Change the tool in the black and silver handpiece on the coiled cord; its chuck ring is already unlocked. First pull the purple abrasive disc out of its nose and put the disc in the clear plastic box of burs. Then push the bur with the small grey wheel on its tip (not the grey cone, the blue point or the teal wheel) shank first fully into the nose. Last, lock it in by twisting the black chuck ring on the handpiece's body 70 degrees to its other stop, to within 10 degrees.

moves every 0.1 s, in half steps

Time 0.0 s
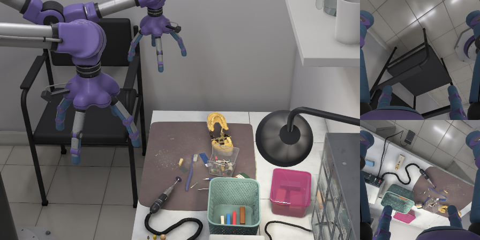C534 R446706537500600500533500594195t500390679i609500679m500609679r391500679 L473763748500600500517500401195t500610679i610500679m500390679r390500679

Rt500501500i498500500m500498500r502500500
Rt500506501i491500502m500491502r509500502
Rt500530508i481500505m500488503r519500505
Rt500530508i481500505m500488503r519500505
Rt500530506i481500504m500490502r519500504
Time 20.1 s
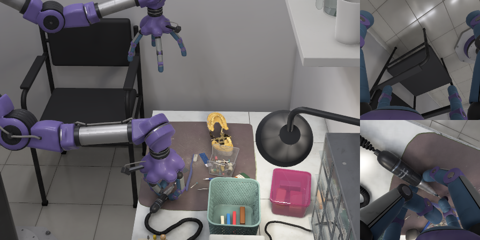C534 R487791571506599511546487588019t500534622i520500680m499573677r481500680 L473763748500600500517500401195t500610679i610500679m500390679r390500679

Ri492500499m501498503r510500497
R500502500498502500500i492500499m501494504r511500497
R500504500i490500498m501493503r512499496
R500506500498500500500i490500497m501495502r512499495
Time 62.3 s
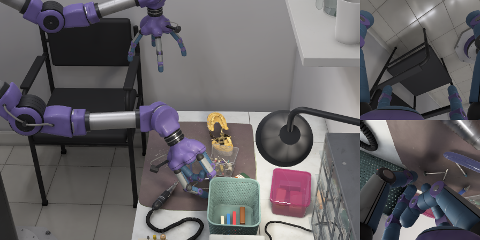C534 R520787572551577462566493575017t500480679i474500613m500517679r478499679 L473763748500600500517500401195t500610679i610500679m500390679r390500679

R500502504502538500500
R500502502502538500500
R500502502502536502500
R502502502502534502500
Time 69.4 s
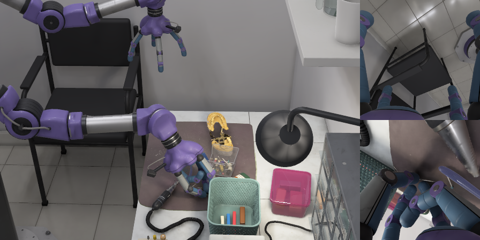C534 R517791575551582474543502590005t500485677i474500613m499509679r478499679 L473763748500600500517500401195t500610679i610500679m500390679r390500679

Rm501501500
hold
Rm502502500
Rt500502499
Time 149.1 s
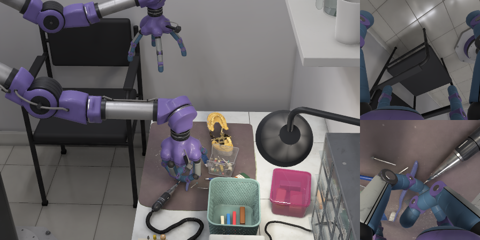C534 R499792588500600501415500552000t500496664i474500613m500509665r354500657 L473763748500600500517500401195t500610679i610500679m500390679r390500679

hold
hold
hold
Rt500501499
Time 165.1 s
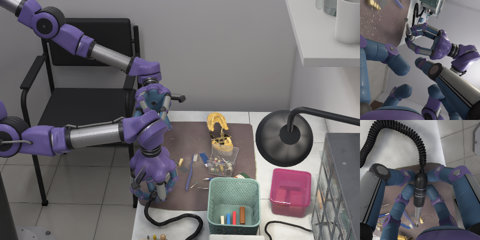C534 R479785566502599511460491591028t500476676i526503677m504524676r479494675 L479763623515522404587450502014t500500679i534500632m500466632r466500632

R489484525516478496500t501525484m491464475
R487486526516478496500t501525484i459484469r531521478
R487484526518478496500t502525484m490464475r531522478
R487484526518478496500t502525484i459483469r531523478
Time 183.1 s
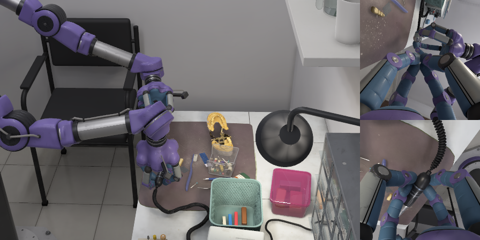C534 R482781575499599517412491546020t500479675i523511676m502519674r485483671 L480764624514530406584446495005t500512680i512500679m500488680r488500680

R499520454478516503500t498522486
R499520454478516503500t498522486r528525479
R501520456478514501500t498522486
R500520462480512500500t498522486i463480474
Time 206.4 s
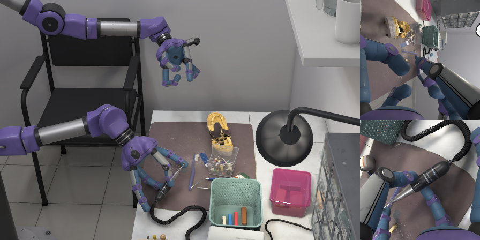C534 R487785576564568465440573533018t500481678i616500677m496518677r384500677 L505750679545533417565424505015t500501679i534500632m500466632r466500632

hold
R500500500
R500500500500500504500
R502502498505500511500
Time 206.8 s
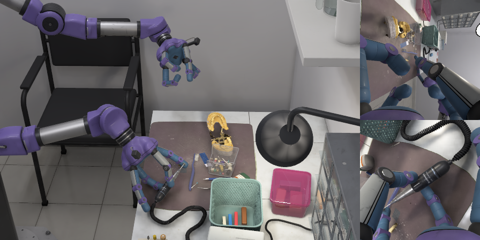C534 R487786576562570465438571534018t500481678i616500677m497518677r384500677 L505750679545533417565424505015t500501679i534500632m500466632r466500632

R504504496510502519500
R504506498513502525500
R504506498515500528500
R504508498515500528500t499529480m507461471
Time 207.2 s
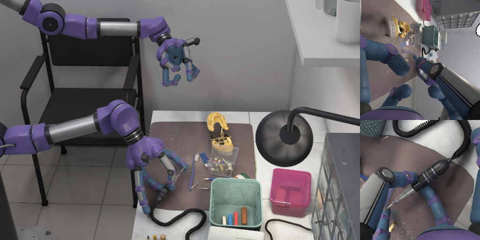C534 R487788575548584473427555541018t500481678i616500677m499518677r384500677 L505750679545533417565424505015t500501679i534500632m500466632r466500632

R504506498513500527500t499529480m506461471
R502504500511500523500t499529480
R502502498508500515500t499529480m503460470
R502502498505500509500t499528480m502460470
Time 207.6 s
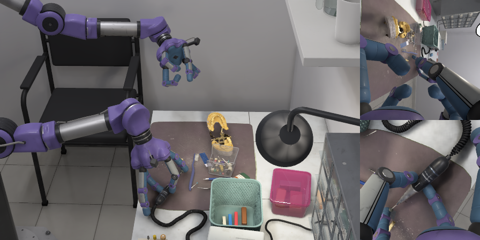C534 R487789575535591479420541544018t500481678i616500677m502519678r384500677 L505750679545533417565424505015t500501679i534500632m500466632r466500632

Rt499528480
hold
hold
hold
hold
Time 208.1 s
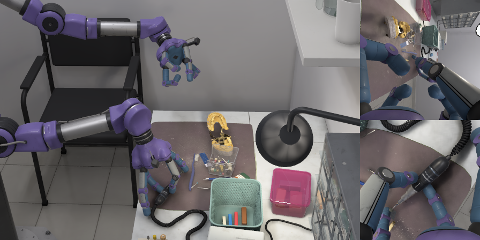C534 R487789575534592480420540545018t500482677i616500677m502519678r384500677 L505750679545533417565424505015t500501679i534500632m500466632r466500632

R500500500502500500500t500515491m501478487
Rt500499500m500499500
Rt500498500m500502500
Rt500496500m500503500
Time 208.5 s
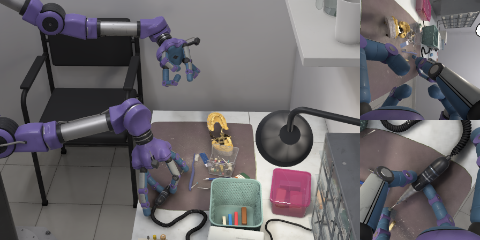C534 R487789575534592481420539545023t500479678i616500677m501521679r384500677 L505750679545533417565424505015t500501679i534500632m500466632r466500632

Rt500491500i509500496m500509499r491500496
Rt500491501i517500491m499511500r483500491
Ri517500490m499510500r478500486
Ri516500489m499509501r481500487
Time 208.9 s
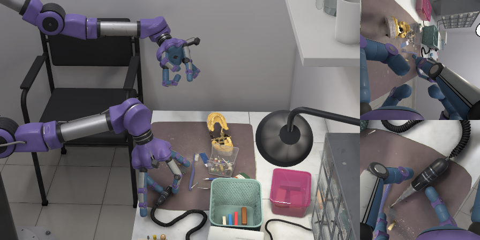C534 R487789575534592481420539545039t500470679i632500668m501528677r365500667 L505750679545533417565424505015t500501679i534500632m500466632r466500632

Ri514500489m499508502r487500490
Ri511500492m499507503r493500494
Ri507500495m499507503r497500497
Rr495500496
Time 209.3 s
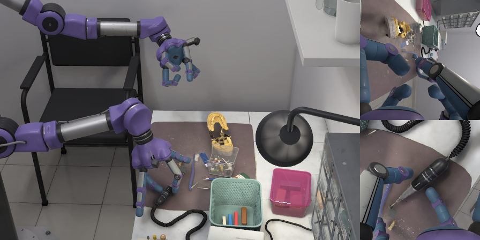C534 R487789575534592481420539545041t500470679i646500658m500530677r358500662 L505750679545533417565424505015t500501679i534500632m500466632r466500632

Rm499507504r497500497
R498502500i501500499r496500496
R498498502m499507504r498500498
R496490502m499507504
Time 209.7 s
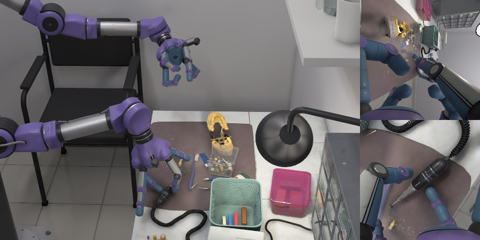C534 R487788575534592481420539545043t500470679i645500659m500532679r354500657 L505750679545533417565424505015t500501679i534500632m500466632r466500632

R494478503
R494466503
R496452502m501497498
R499444508500500502500m501495497
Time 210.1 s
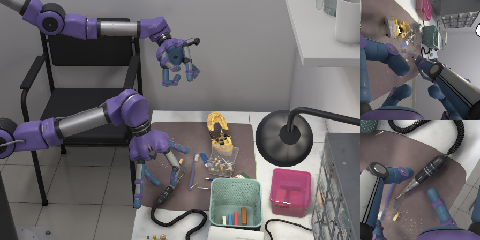C534 R486780576534592481420539545046t500470679i645500659m500535680r354500657 L505750679545533417565424505015t500501679i534500632m500466632r466500632

R506442515502504504500m501495498
R518450532509508507500m500497499
R530462551513512509500
R540476566517516512500
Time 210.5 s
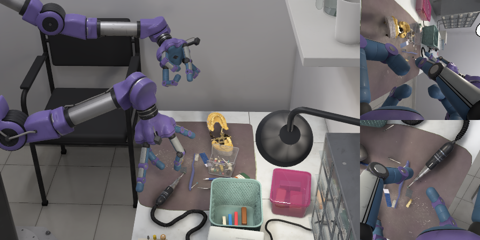C534 R490771584529595485421532553042t500470679i645500659m500531679r354500657 L505750679545533417565424505015t500501679i534500632m500466632r466500632

R545482575520520514500
R547482575519520512500
R544484571519518512500
R537488558517516510500
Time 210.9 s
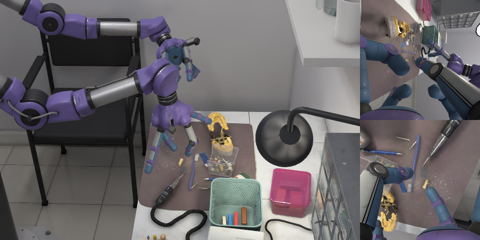C534 R500767600518598496428516567042t500470679i645500659m500531679r354500657 L505750679545533417565424505015t500501679i534500632m500466632r466500632

R527492541513512507500
R515494522506506503500
R505498509
hold
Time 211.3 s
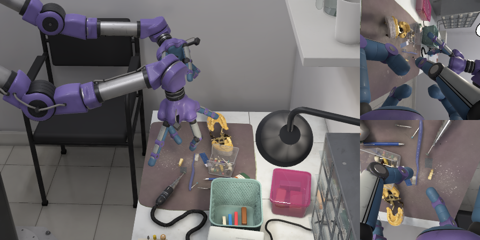C534 R502767605515599499430511571042t500470679i645500659m500531679r354500657 L505750679545533417565424505015t500501679i534500632m500466632r466500632

hold
hold
Rt500503500i497501502m500500501r505500505
Rt500517500i481502514m500499504r529501521
Rt500541492i436504531m499500508r571502533
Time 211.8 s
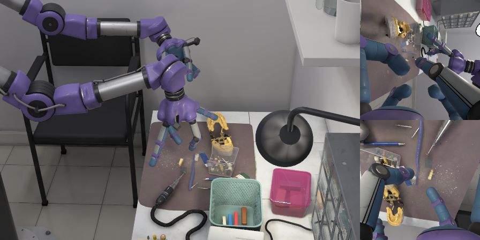C534 R502767605515599499430511571037t500475679i636501666m500532681r361500664 L505750679545533417565424505015t500501679i534500632m500466632r466500632

Rt500550483i414504527m499501508r594503528
Rt500538483i418503513m499500506r584503513
Ri453502503m500501503r552502500
Rt500507495i478501498m500498501
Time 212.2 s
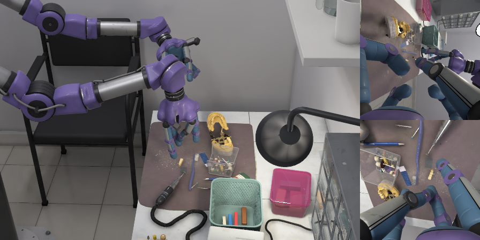C534 R502767605515599499430511571000t500524663i546505692m499535690r458504691 L505750679545533417565424505015t500501679i534500632m500466632r466500632

Rt500501499i492500498m500496499r510500497
Rt500498501i488498490m500491491r508498490
Rt500484511i490496472m501492470r506497472
Rt500479514i495496451m501497451r498497452
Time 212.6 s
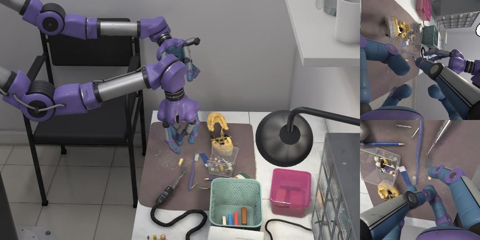C534 R502767605515599499430511571000t500523664i527503680m499528681r476502678 L505750679545533417565424505015t500501679i534500632m500466632r466500632

Ri507497453m501505451r491498458
Ri509499475m501501468
Rt500493503
Rt500496502i503500496m500504496r496500496
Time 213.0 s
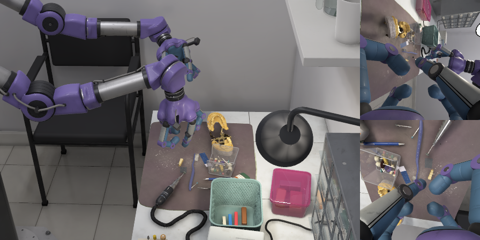C534 R502767605515599499430511571010t500503677i532500636m500532636r468500636 L505750679545533417565424505015t500501679i534500632m500466632r466500632

Rr498500496
R500504500
R502512502
R505524506
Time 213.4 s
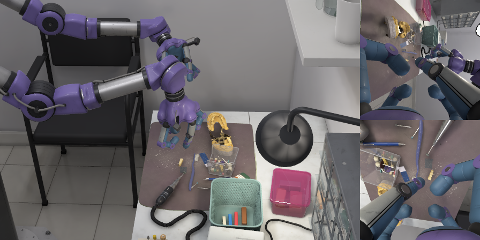C534 R502768605515599499430511571015t500500679i534500632m500534632r466500632 L505750679545533417565424505015t500501679i534500632m500466632r466500632

R507538509
R507548509
R509554509
R509550509
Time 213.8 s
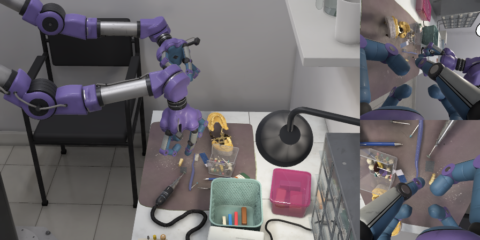C534 R504778607515599499430511571015t500500679i534500632m500534632r466500632 L505750679545533417565424505015t500501679i534500632m500466632r466500632

R505544506
R502532504
R500520502
R500508500
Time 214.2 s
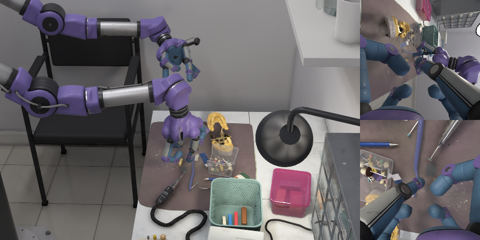C534 R505785608515599499430511571015t500500679i534500632m500534632r466500632 L505750679545533417565424505015t500501679i534500632m500466632r466500632

hold
hold
hold
R500506500
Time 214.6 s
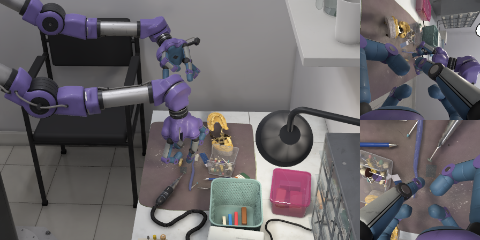C534 R505785608515599499430511571015t500500679i534500632m500534632r466500632 L505750679545533417565424505015t500501679i534500632m500466632r466500632

R500514500
R500520502
R500524502
R498522500
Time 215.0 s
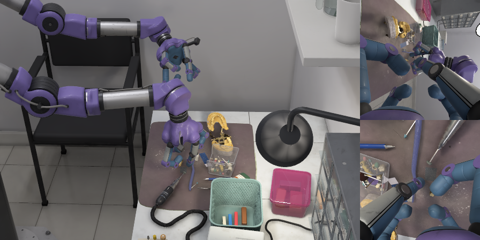C534 R504790608515599499430511571015t500500679i534500632m500534632r466500632 L505750679545533417565424505015t500501679i534500632m500466632r466500632

R498516500
R500508500
R500504500
R496504500
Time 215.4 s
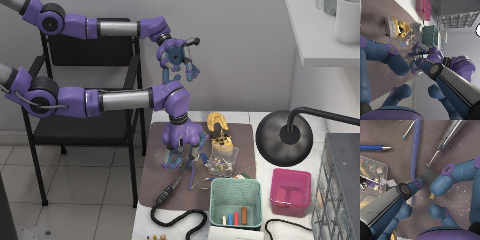C534 R504791608515599499430511571014t500501679i534500632m500534632r466500632 L505750679545533417565424505015t500501679i534500632m500466632r466500632

R494504501
R492504501
R490504501
R490504501
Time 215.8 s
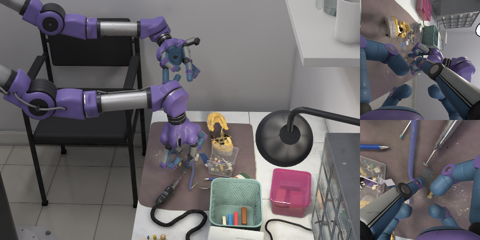C534 R503791608516599499430512571015t500500679i534500632m500534632r466500632 L505750679545533417565424505015t500501679i534500632m500466632r466500632

R490504503
R492504503t500499500
R492504501
hold
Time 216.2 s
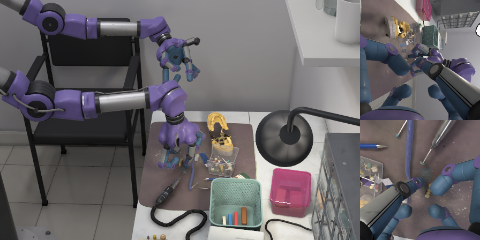C534 R502791608516599499430512571016t500499679i534500632m500534632r466500632 L505750679545533417565424505015t500501679i534500632m500466632r466500632

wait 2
Rt500501500
hold
R496504500
R494504501
R492504501
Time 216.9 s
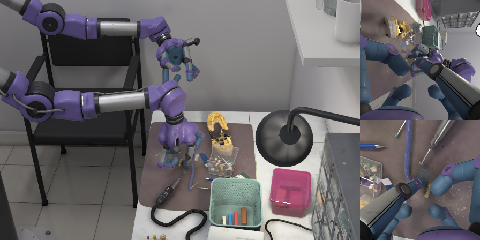C534 R501791608516599499430512571015t500500679i534500632m500534632r466500632 L505750679545533417565424505015t500501679i534500632m500466632r466500632

R492504501
R492504499
R492504499
hold
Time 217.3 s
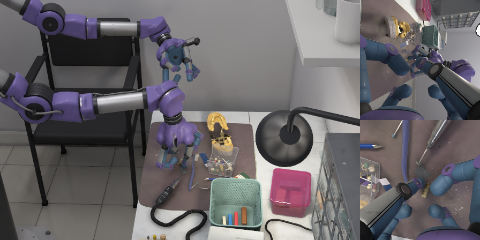C534 R500791608516599499430512571015t500500679i534500632m500534632r466500632 L505750679545533417565424505015t500501679i534500632m500466632r466500632

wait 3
R500504500
R500502500
R502500500
R504496498t500499500
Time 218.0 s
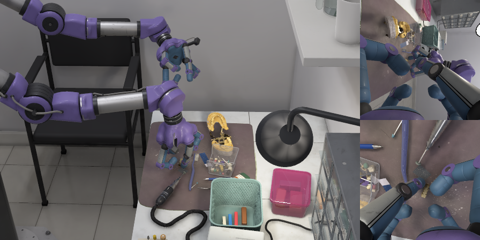C534 R500791608515599499430511571014t500501679i534500632m500534632r466500632 L505750679545533417565424505015t500501679i534500632m500466632r466500632

R506490497
R504482500
R502468498
R498454496
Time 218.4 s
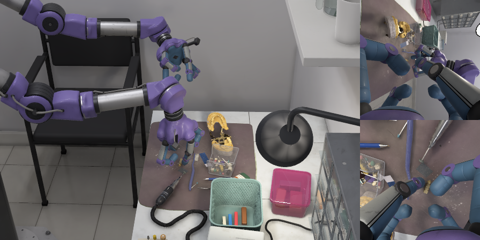C534 R501786607516599499430511571015t500500679i534500632m500534632r466500632 L505750679545533417565424505015t500501679i534500632m500466632r466500632

R491440489
R482432482
R473424477
R469424475
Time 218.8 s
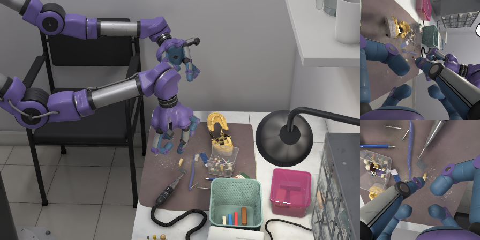C534 R496771604516599499430512571015t500500679i534500632m500534632r466500632 L505750679545533417565424505015t500501679i534500632m500466632r466500632

R473438479
R482456484
R491478493
R498492498
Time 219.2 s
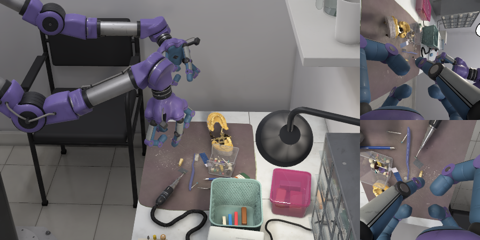C534 R493763601516599499430512571015t500500679i534500632m500534632r466500632 L505750679545533417565424505015t500501679i534500632m500466632r466500632

hold
hold
Rt500495503i501500505m500501505r499500505
Rt500468511i512500525m500511525r488500525
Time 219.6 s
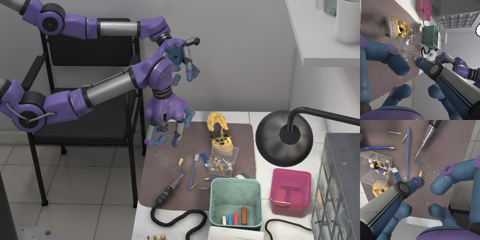C534 R493762601515599499430511571020t500496681i535500636m500535636r465500636 L505750679545533417565424505015t500501679i534500632m500466632r466500632

Rt500429511i540500544m500540544r460500544
Rt500416501i560500539m500559539r440500539
Rt500425489i557500520m500557520r443500520
hold
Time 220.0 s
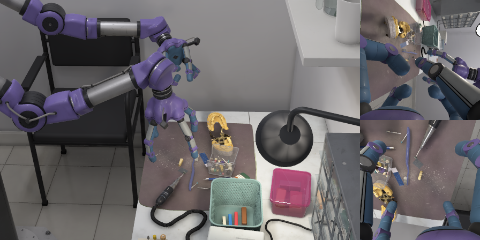C534 R493763601515599499430511571177t500401683i597501680m500597680r403500680 L505750679545533417565424505015t500501679i534500632m500466632r466500632

Ri519499499m500519499r481500499
Rr491500499
hold
hold
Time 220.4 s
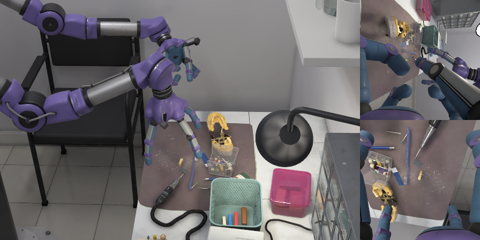C534 R493763601515599499430511571195t500390679i610500679m500610679r390500679 L505750679545533417565424505015t500501679i534500632m500466632r466500632

hold
hold
hold
hold
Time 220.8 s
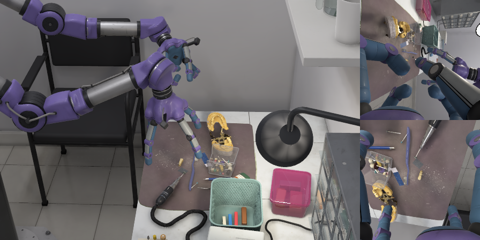C534 R493763601515599499430511571195t500390679i610500679m500610679r390500679 L505750679545533417565424505015t500501679i534500632m500466632r466500632

hold
hold
hold
hold
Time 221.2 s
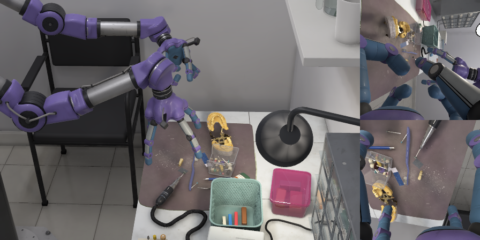C534 R493763601515599499430511571195t500390679i610500679m500610679r390500679 L505750679545533417565424505015t500501679i534500632m500466632r466500632

done
